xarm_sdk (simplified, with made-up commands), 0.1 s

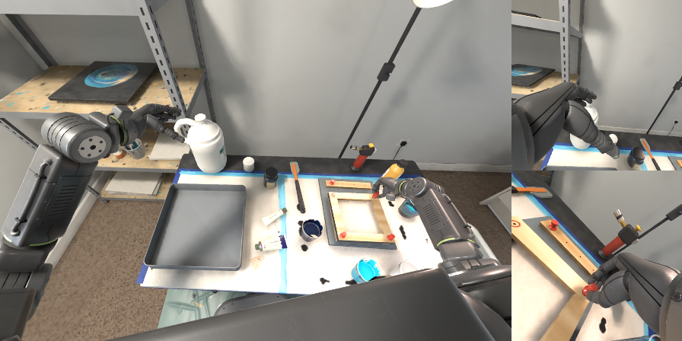R 424 -572 77, 0 0 -100, 99 -13 0, 8, tips 12 27 104, 20 48 106, 5 48 105, -8 35 47, -18 35 43. L 536 114 439, 16 -76 -63, -99 -12 -11, 81, tips 13 10 103, 18 -89 104, 3 -89 105, -11 -90 102, -24 -88 86. Base. Head -10 53. Camera 119 -9 753, 60 -11 -79, -18 -98 0
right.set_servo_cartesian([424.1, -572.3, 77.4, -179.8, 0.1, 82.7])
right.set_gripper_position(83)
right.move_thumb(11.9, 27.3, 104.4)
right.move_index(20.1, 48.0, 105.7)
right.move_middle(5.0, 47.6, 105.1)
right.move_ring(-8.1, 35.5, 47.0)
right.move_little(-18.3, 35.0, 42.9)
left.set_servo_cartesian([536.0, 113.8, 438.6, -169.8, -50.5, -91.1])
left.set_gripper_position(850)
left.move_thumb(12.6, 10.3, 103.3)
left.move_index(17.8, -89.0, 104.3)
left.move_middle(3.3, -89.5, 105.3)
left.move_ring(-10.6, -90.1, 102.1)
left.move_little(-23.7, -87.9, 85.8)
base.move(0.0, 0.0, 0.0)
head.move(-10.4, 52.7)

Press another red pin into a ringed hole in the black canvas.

right.set_servo_cartesian([422.5, -572.8, 66.9, -179.7, 0.0, 82.6])
right.set_gripper_position(0)
right.move_thumb(13.4, 40.2, 100.4)
right.move_index(18.5, 40.5, 103.1)
right.move_middle(5.0, 42.2, 102.2)
right.move_ring(-8.1, 35.6, 46.8)
right.move_little(-17.8, 34.2, 43.5)
left.set_servo_cartesian([536.1, 113.5, 438.6, -169.8, -50.5, -91.1])
base.move(-0.1, -0.1, 0.0)
